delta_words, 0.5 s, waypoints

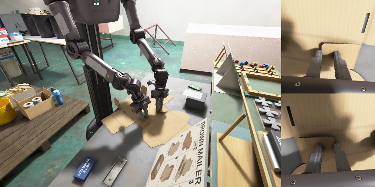R 25 575 611, 28 96 -2, 71 -19 68, 22. L 118 575 692, -1 96 -28, 77 19 62, 21. Base. Camera 605, 0 56 83, 100 0 0

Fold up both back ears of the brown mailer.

R left 33 up 52 near 27 tipnear 3 cw 1 tipleft 3 open 18 L right 31 up 50 away 28 tipaway 2 tipright 3 open 6 B500500500
